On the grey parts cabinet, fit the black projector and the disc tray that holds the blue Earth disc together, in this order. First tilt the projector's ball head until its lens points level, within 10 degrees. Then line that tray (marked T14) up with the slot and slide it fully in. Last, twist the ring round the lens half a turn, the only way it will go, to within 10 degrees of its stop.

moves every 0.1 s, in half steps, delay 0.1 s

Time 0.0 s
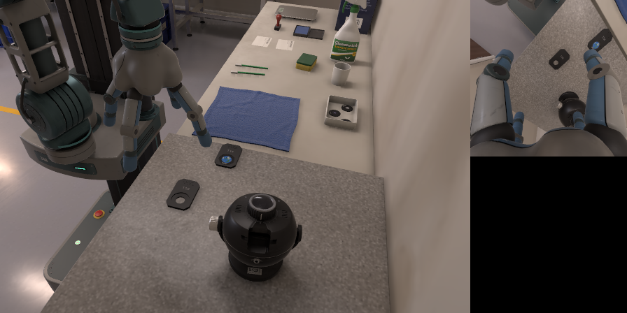C542 R470594372500600500596500472160t500407658i593500658m500593658r407500658e408540407

hold
Rt500508504i496500502m500496502r504500502
Rt500540511i480500508m500480508r520500508
Rt500574507i455500511m500455511r545500511
Rt500597489i444500508m500444508r556500508
Rt500583474i449500503m500449503r551500503
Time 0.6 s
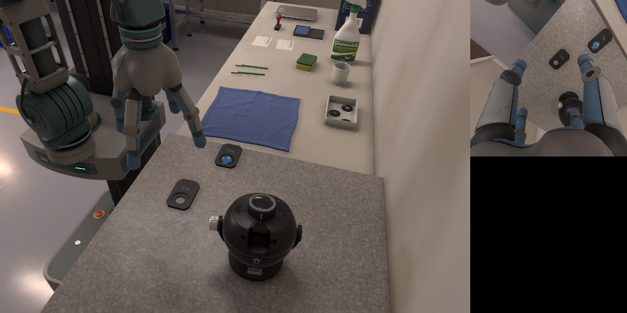C542 R470594372500600500596500472111t500445668i575500665m500575665r425500665e408540407

Rt500548477i469500499m500469499r531500499
Rt500518488i492500500m500492500r508500500
Rt500507495i498500499m500498499r502500499
Rt500498501i491500492m500486492r509500492
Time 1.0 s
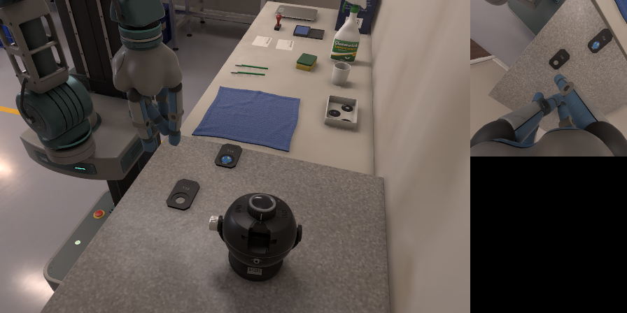C542 R470594372500600500596500472000t500521648i528500668m500533669r472500668e408540407

Rt500491505i489500478m500483476r511500478
Rt500484507i494500462m500489460r506500462
Rt500483508i500500466m500493463r500500466
Rt500485507i503500476m500489471r497500476
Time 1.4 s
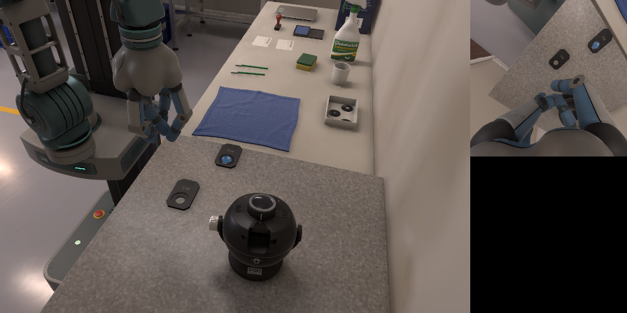C542 R470594372500600500596500472000t500518649i517500650m500530655r483500650e408540407

Rt500495501m500498485
Rt500494502i502500494r498500494
Rt500495502m500501497
R511502491498498497500
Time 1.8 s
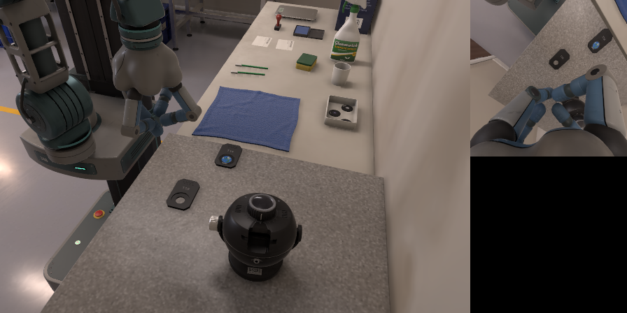C542 R470594372500600500596500472001t500501656i520500625m500522625r480500625e408540407

R527504476494496489500t500499501e496500478
R546506459490494480500t500501500e490502465
R563508444487492470500
R578510437483488465500
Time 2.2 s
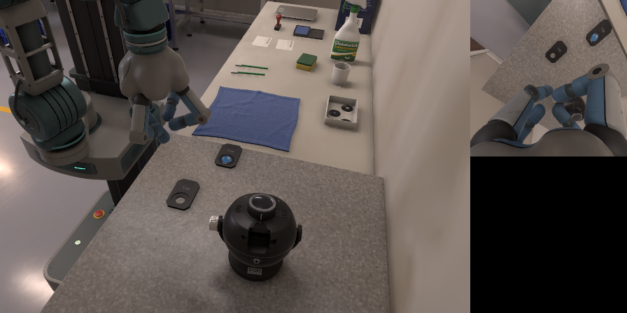C542 R476595367507600496596492475003t500499658i521500624m500521625r479500624e408540403

R582512433482488464500
R580512430480488462500
R577510430480488462500
R580510430480488462500
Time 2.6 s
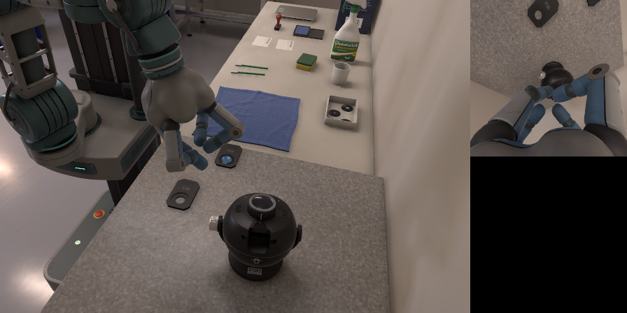C542 R496597351536592485592463487002t500500657i521500624m500521625r479500624e411542396

R580510430483488462500
R569510439484490467500
R551508452486494473500
R532504473491496482500
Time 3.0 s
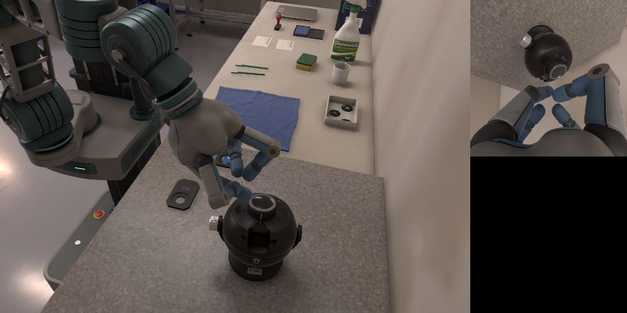C542 R511599338555581480582443498002t500500657i521500624m500521625r479500624e415543391

R513500487
hold
hold
hold
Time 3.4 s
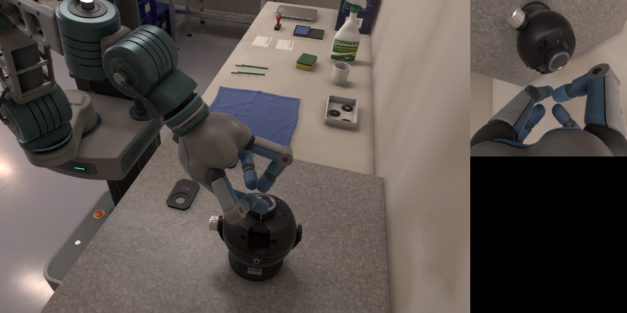C542 R515600334562575478578437502002t500500657i521500624m500521625r479500624e416544389

R501512502
R501524502500498500500
R501536502
R501542504
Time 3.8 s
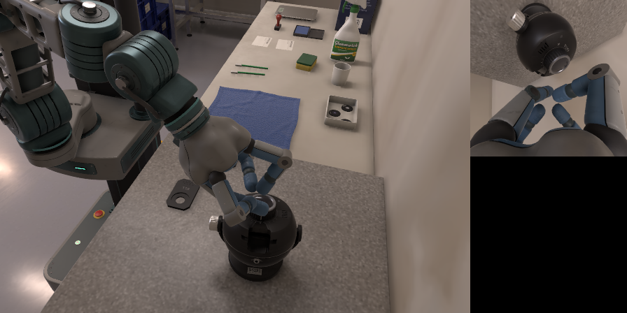C542 R515603335562575478578437503002t500500657i521500624m500521625r479500624e416545389

R501534512
R502520519497498500500
R502506526493498501500
R502500532488500501500
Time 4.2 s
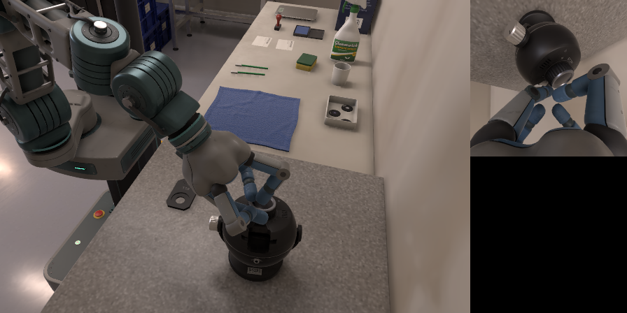C542 R516609337562575478577437504002t500500657i521500624m500521625r479500624e416545390

R504498538487500503500
R505500539484500502500t500499501
R504504538484500502500t500498501
R504508538484500502500
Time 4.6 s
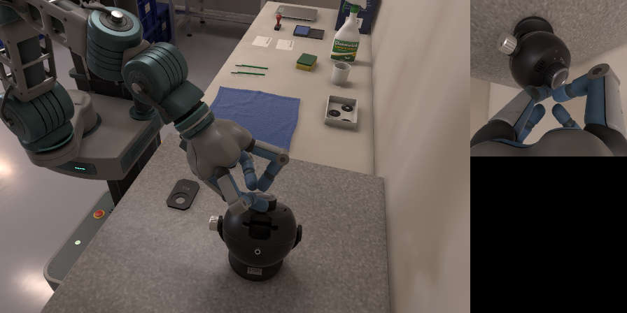C542 R517609344562573471578438510001t500501657i521500624m500521625r479500624e415543395

R504512535484500502500
R506514533484500502500
R505518532485500504500
R503522530487502503500
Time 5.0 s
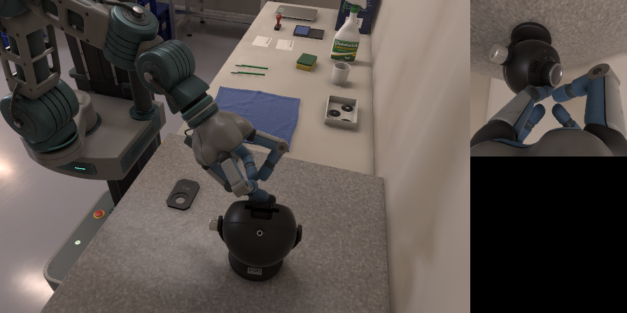C542 R518612352561569461579441518002t500500658i521500624m500521625r479500624e415542401

R504524525487502503500
R503522520487500503500
R501516512490500500500
R501510507494500499500
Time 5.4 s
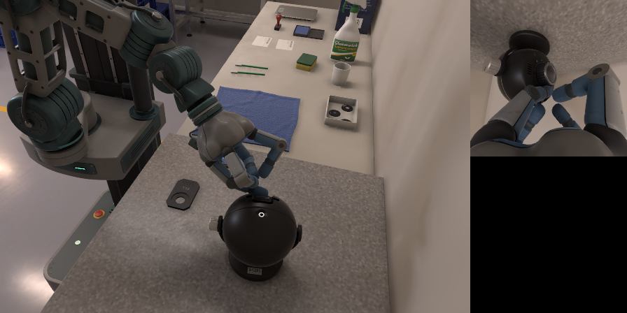C542 R518616356559567455580444523002t500500657i521500624m500521625r479500624e417542403

R499500506
R499492506
R501478514
R503472523t500501500
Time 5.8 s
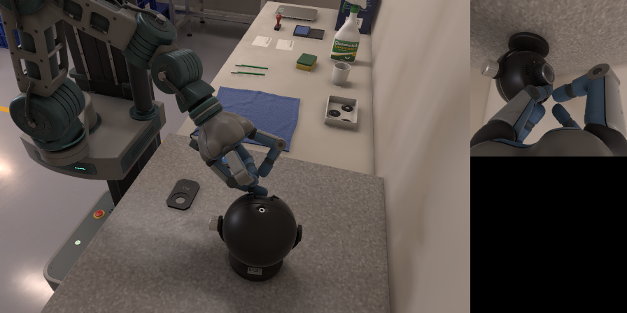C542 R518616357560565454580445524003t500499658i521500624m500521625r479500624e418541403

R503474523
R504480518
R502490509
hold
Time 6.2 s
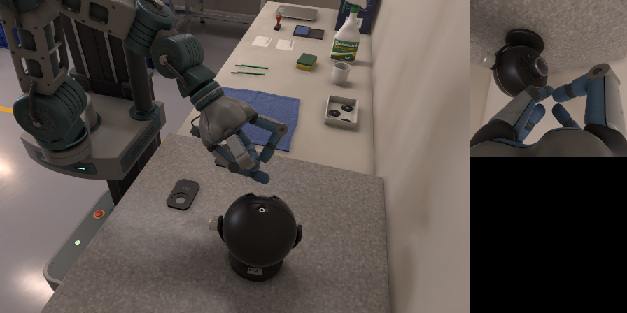C542 R519611362560565454580444524002t500500658i521500624m500521625r479500624e416541405

hold
hold
Rt500495499m500494502
hold
Rt500498498m500494502
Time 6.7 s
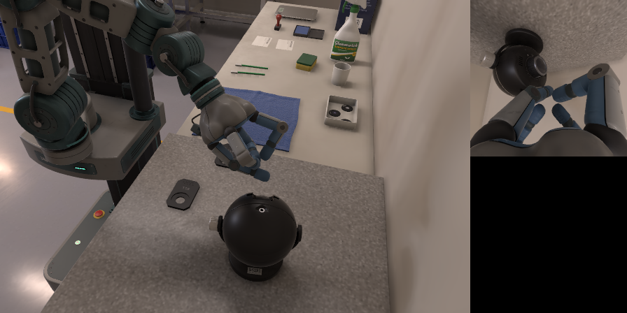C542 R519611362560566454580445524002t500500657i521500624m500520625r479500624e416541405

Rt500504494m500494502
Rm500494502
Rm500494502
Rt500501499m500495502
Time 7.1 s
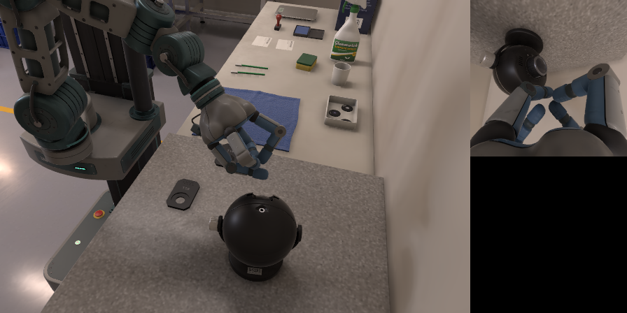C542 R519611362560566454580445524000t500501651i521500624m500512628r479500624e416541405

Rm500498503
Rm500500504
Rm500501505
Rm500502505
Rm500502505
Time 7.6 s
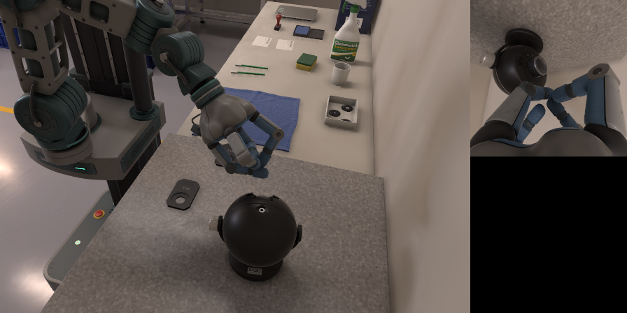C542 R519611362560566454580445524000t500501651i521500624m500509633r479500624e416541405

R498500504500502500500m500503505
R494506515504512499500m500503505
R488512530510526497500m500504505
R480522549516542495500m500504505
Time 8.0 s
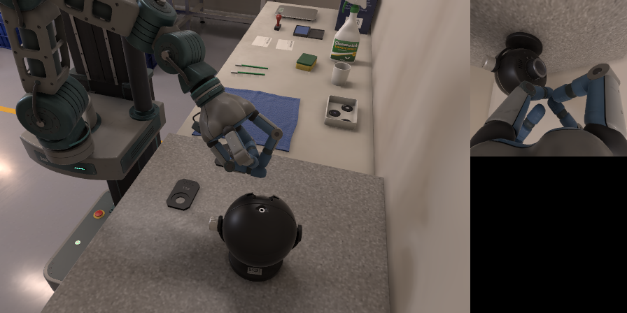C542 R517612365556567451581443514000t500500652i521500624m500512638r479500624e417541407

R474528564519554492500m500504505
R471530571522558493500m500503505
R470532572524560492500m500503505
R469532570524562492500m500504505
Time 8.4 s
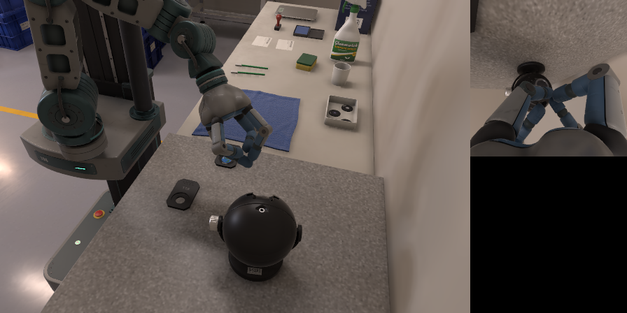C542 R512617377541572444576439478000t500500652i521500624m500515643r479500624e423541411

R471532571524562492500m500504505
R471532571525560493500m500504505
R469532567525560493500m500505505
R469532567525562493500m500505504
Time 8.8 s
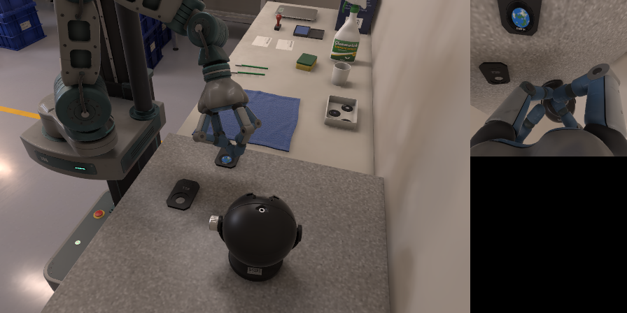C542 R504625394518581444549444434000t500501651i521500624m500520649r479500624e434542420

R470532569524562492500m500505504
R470532569524560492500m500505504
R469530567525560493500m500505504
R469530567527560492500m500505504
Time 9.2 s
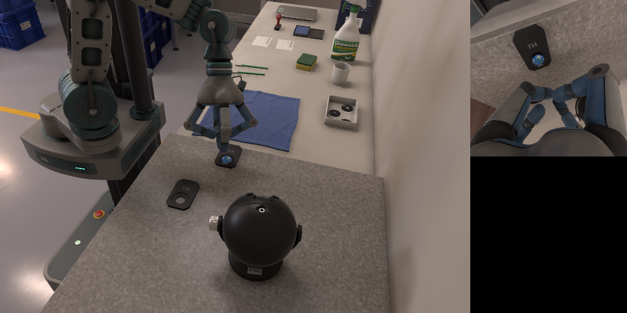C542 R498631407503588453515453413005t500501651i521500624m500525654r479500624e437543424

R469530565525558493500m500505503
R472524552521548494500m500503502
R481518538516534495500
R490510520510518497500
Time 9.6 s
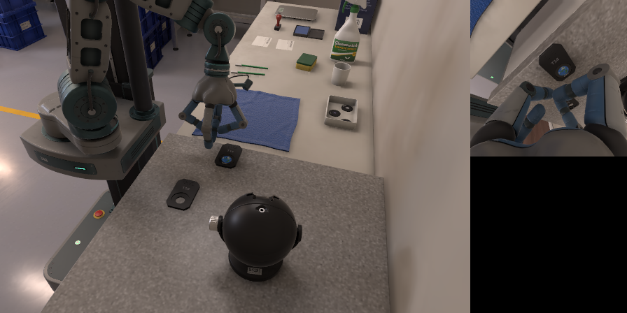C542 R492637420493594468479467408010t500501651i521500624m500530657r479500624e437543423

hold
hold
hold
R502510499507500499500
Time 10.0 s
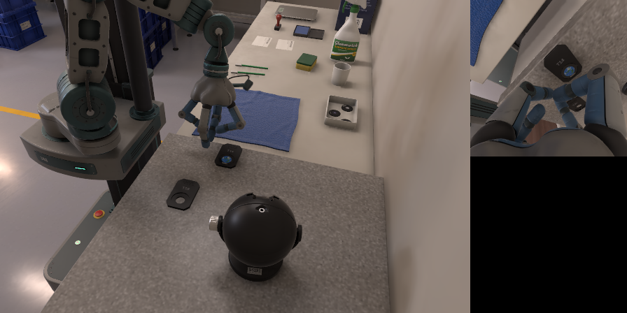C542 R491638421492595471474470408010t500501651i521500624m500531657r479500624e437542422

R504522499510502497500
R509532495516502495500
R513536497518500494500
R516526498513500495500
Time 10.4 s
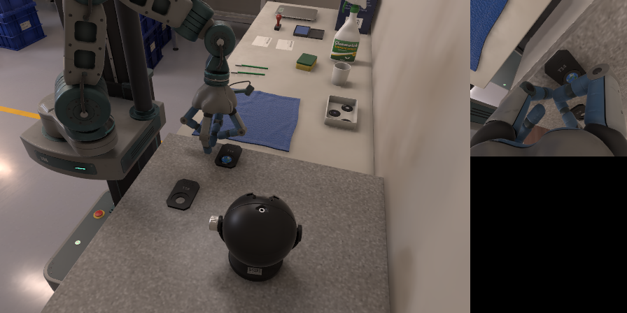C542 R492643421494598479472479406010t500501651i521500624m500531657r479500624e437543420

R519512498
R526502500
R530500499
R537500499500500500500
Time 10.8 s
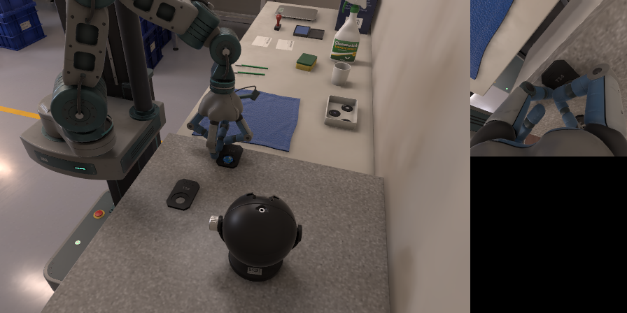C542 R497646421496599483472483406010t500501651i521500624m500531657r479500624e440544419

R544500498
R550500499
R550500499
R549500497
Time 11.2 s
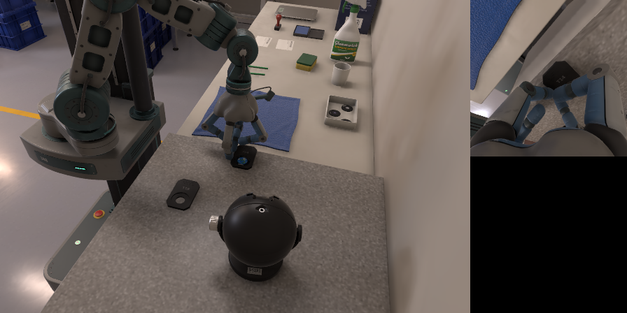C542 R508646421495599484472483406010t500501651i521500624m500531657r479500624e449547422

R549500497
R550500499
R548500500
R547500499
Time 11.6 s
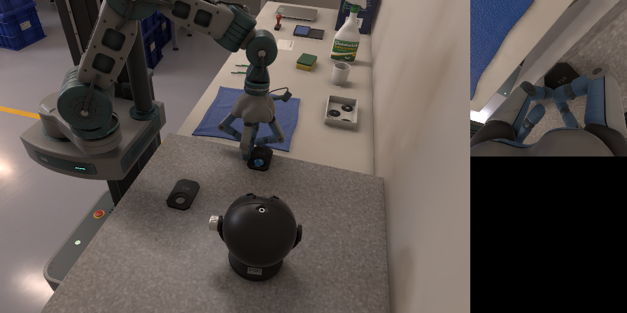C542 R519646421495599484472483406010t500501651i521500624m500531657r479500624e458551424

R546500497
R542500498
R533500500
R523500500
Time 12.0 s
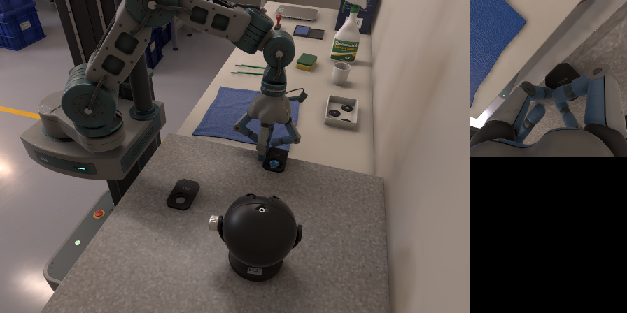C542 R528646421495599484472483406010t500501651i521500624m500531657r479500624e465555426

R514498499
R503490500
R494480502
R495470504494492499500
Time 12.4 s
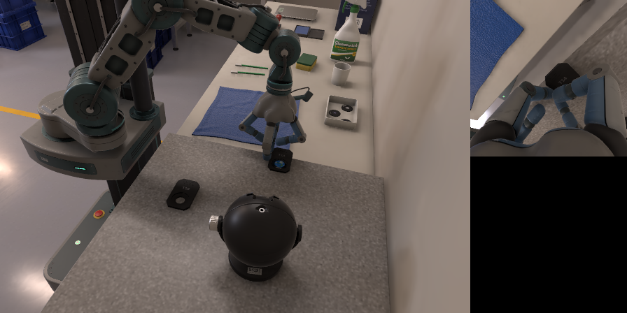C542 R529645420496599484472483406010t500501651i521500624m500531657r479500624e466555426

R503464508486484498500
R515476519474470495500
R520492525462458494500
R524500527457452493500
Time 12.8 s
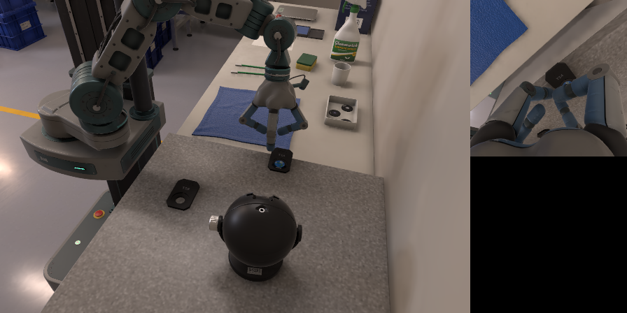C542 R531639422502596471487471405010t500501651i521500624m500531657r479500624e465554432

R524502527457452493500
R524502524455452492500
R524502524455452492500
R522502526458452492500
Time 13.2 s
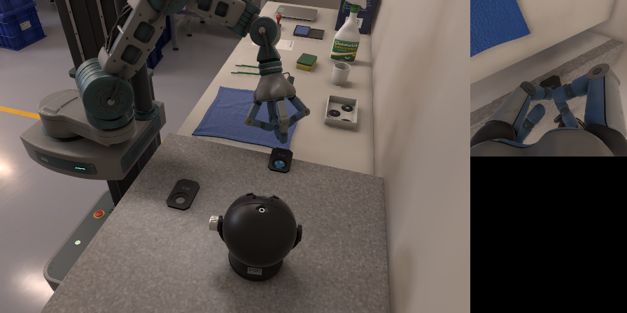C542 R537639427522582447516444419010t500501651i521500624m500531657r479500624e466555445

R523502523458452492500
R520508520461456492500
R517518515468464495500
R509526505482478496500
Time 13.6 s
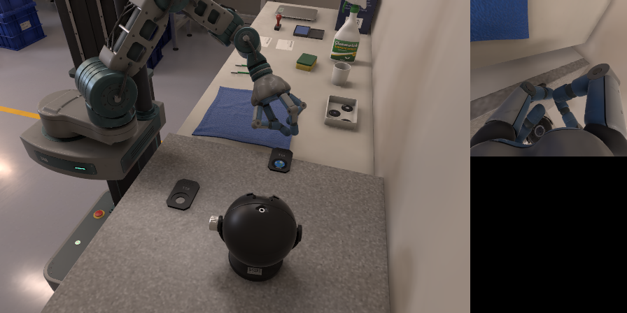C542 R543640432547562437536422450010t500501651i521500624m500531657r479500624e465558456

R502528499
R498520497
hold
hold
